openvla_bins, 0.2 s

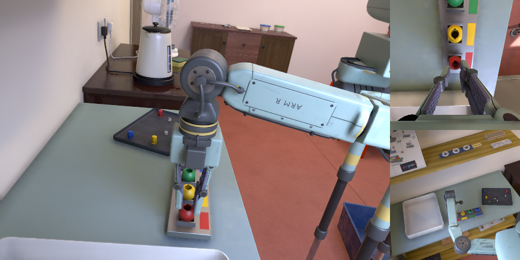R -12 133 570, -11 89 44, 99 11 4, 22. Camera 440, 11 -89 -44

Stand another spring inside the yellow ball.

126 119 136 127 133 130 46
